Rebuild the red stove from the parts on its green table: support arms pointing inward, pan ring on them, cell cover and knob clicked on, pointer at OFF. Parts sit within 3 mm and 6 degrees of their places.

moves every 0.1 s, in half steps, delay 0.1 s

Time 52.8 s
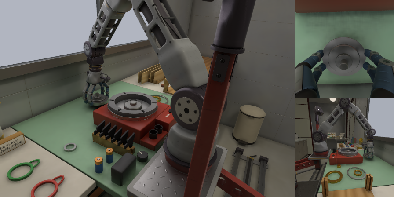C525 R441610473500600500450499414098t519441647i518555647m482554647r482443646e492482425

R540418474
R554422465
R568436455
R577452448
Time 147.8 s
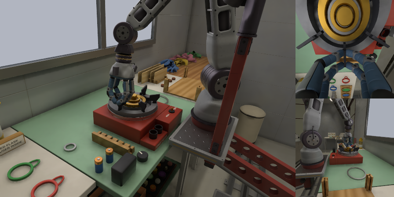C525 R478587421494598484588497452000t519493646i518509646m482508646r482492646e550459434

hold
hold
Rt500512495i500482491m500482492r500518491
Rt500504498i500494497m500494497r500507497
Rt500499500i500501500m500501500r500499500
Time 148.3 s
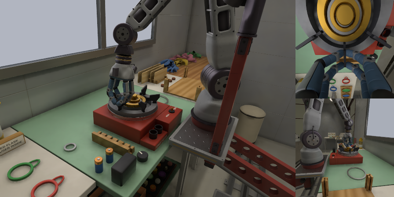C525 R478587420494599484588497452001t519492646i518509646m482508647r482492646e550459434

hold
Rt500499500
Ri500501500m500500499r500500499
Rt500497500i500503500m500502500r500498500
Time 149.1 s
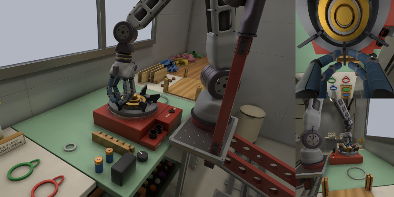C525 R479582421494599484588497452024t519480647i518520646m482520646r482481646e554458434

R528454554504516499500t500489500i500513500m500512500r500488500
R540466574503520497500t500489500i500513500m500512500r500488500
R546478585503522497500t500489500i500512500m500512500r500488500
R547488590505522496500t500489500i500512500m500512500r500488500
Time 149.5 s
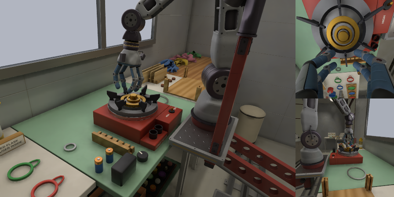C525 R486575436493599487580497440052t519466647i518534647m482533647r482467646e566456436

R547496590505522496500t500489500i500512500m500512500r500488500
R547504590505522496500t500488500i500512500m500512500r500488500
R547508590505522496500t500488500i500512500m500512500r500488500
R547512590505522496500t500488500i500512500m500512500r500488500
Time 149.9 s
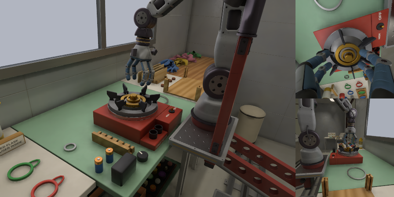C525 R496574453493599490570497429077t519454647i518547647m482545647r482455647e572456436

R547516590505522496500t500489500i500512500m500512500r500488500
R547522588505522496500t500489500i500512500m500512500r500488500
R544530587505522496500t500489500i500512500m500512500r500488500
R544538585505522496500t500489500i500512500m500512500r500488500
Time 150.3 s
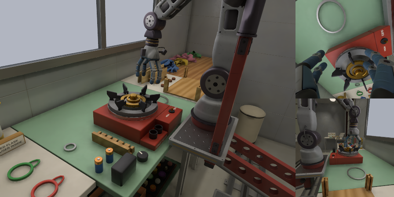C525 R507579475494600494555498417109t519438647i518563647m482562647r482439647e571456438

R543544583505522494500t500489500i500511500m500511500r500488500
R540552580505522494500t500489498i500511497m500511498r500489498
R536562573505522494500t500489496i500510495m500511496r500489496
R531576562505520494500t500492496i500508496r500492496
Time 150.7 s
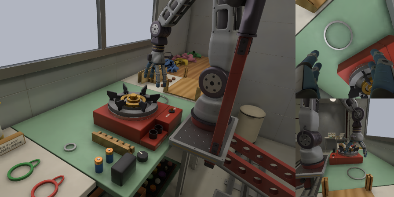C525 R516590492497600497540498409126t519424645i518576645m482575646r482425645e563458448

R525586549505520496500i500505497
R516586533505520496500i500502499
R508578519503518497500
R502548508501510498500
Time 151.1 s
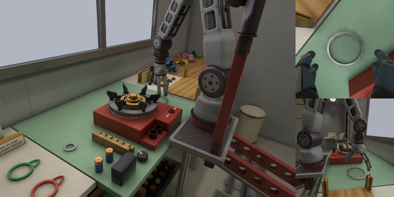C525 R520608500499600499527500404126t519419642i518581642m482580643r482419643e551463464

hold
R500500500
hold
hold
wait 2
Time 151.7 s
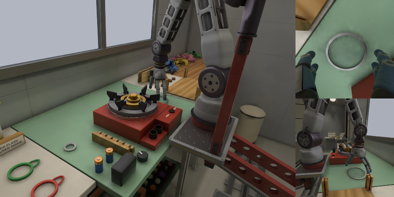C525 R520610500500600500526500403126t519419642i518581642m482580643r482419643e550464466

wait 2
R500524494
R500544487502502499500
R499546490
R499534496
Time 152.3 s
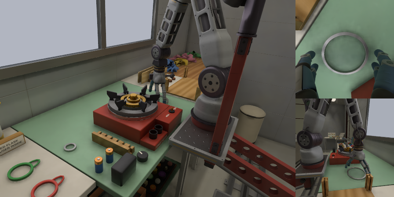C525 R520616498500600500525500403126t519419642i518581642m482580643r482419643e546466469

R500520500
R500506500
hold
hold
Rt500505503i500497502m500496502r500503502
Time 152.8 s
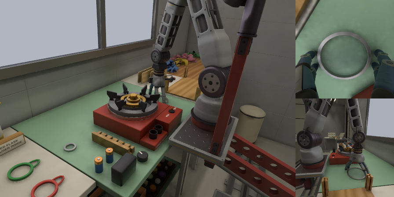C525 R520619498500600500525500403126t519419642i518581642m482581643r482419643e543468472

Rt500509504i500493504m500493504r500506504
Rt500511504i500490504m500489504r500510504
Rt500510502i500488503m500488503r500512503
Rt500502500i500489502m500494502r500506501
Rt500493497i500495501m500494501r500503500
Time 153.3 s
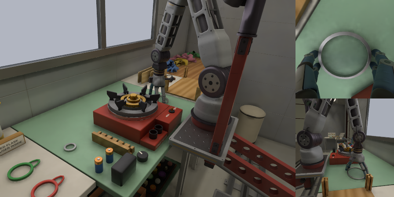C525 R520619498500600500525500403126t519428646i518574645m482574645r482428646e543468472

Rt500496499i500492503m500492503r500506502
Rt500503502i500485505m500485505r500514505
Rt500511504i500478506m500477506r500522506
Ri500478506r500523506
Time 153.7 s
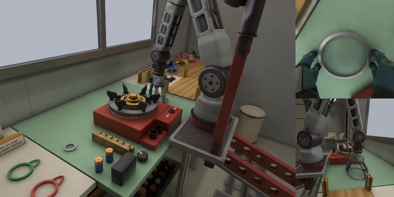C525 R520619498500600500525500403126t519426645i518572646m482572646r482427646e543468472

hold
Ri500478505
R501498502i500479505
R501482502
R500462500r500522505
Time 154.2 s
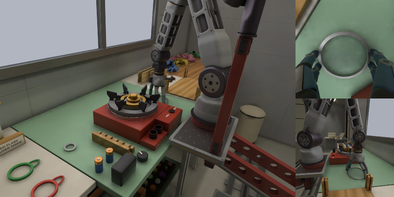C525 R520618498500600500525500403126t519427646i518570647m482570647r482428646e544467471

R500444500
R500426500
R500412500
R497404490500504500500m500482504
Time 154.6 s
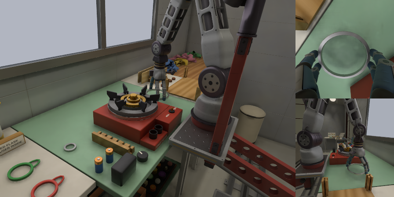C525 R520607498500600501525500403126t519426646i518570647m482569647r482427646e552463463

R489400476500508500500
R479406456500510500500
R467422437500510500500
R458442421498510501500
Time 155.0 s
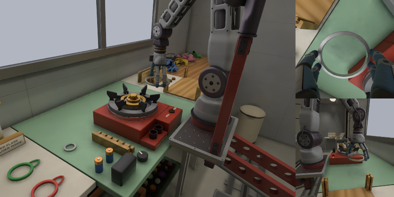C525 R517586493500600501520501402126t519426646i518570647m482569647r482427646e565457446

R455458411498510501500
R454470405498510501500
R451478402498510501500
R449488402498510501500
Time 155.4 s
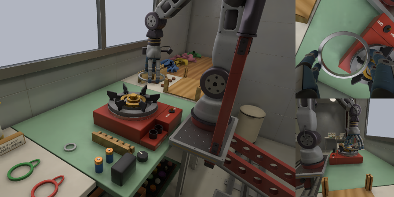C525 R508576474500600501512501401126t519426646i518570647m482569647r482427646e573456437

R449496402498512501500
R451504402498512501500
R452512406498510501500
R459520422498508501500
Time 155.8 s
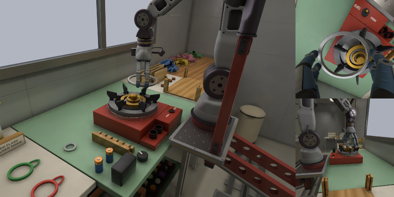C525 R496575451500600501503501400126t519426646i518570647m482569647r482428646e570456436

R472530446498506501500
R485528471t499509503i500481504m500483504r500523505
R493516490
hold
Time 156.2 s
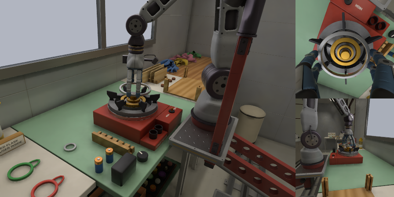C525 R491580441501600501499501400126t519426646i518570647m482569647r482428646e564457436

hold
hold
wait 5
R498502501498500501500
R496504499
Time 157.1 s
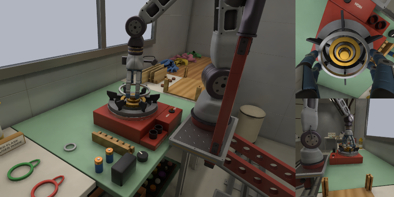C525 R491581441500600500499500400126t519426646i518570647m482569647r482428646e563457436

R496510499498500501500
R498516501
R501522502
R500520500
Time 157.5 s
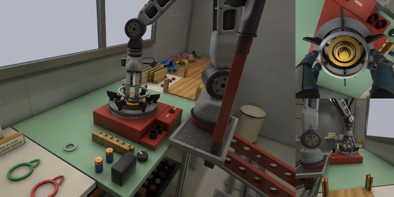C525 R490583441500600499499499400126t519426646i518570647m482569647r482428646e560457436

R500518500
R500514500
R500508500i500482504m500484504r500524505
hold
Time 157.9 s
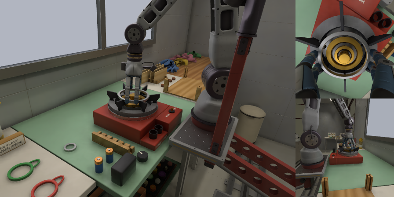C525 R490587441500600499499499400126t519426646i518570647m482570647r482428646e557458436

hold
Rt500504501i500491502m500492502r500512503
Rt500499500i500499500m500499500r500499500
Ri500500501m500501500
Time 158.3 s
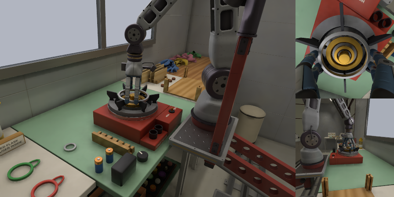C525 R490587441500600499499499400126t519426646i518571647m482570647r482428646e557458436

R500498500t500499500i500500501r500499500
Ri500500501m500501501r500500501
R500496500t500499500i500501500r500499500
R502480499t500496498i500505498m500504498r500496498
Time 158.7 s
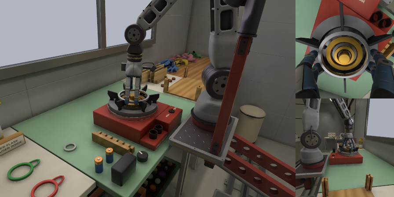C525 R490587441500600499499499400126t519424645i518573647m482572647r482425646e557458436

R502460499t500494497i500508496m500508496r500493496
R500444500r500494497
R498440501m500506497
R500462500r500499499
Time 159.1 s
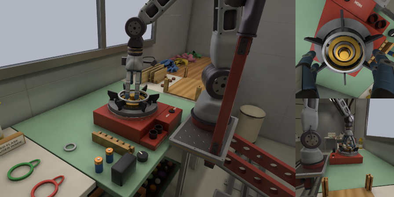C525 R490578441500600499499499400126t519419643i518580644m482579644r482419643e566456436

R500488500
Rt500501500
hold
hold
B500492500
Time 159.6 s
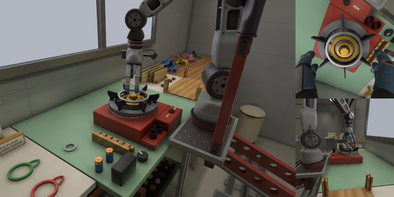C525 R490575441500600499499499400126t519419642i518581643m482581643r482419642e567456435

B500479500
B500471500
B500476500
hold
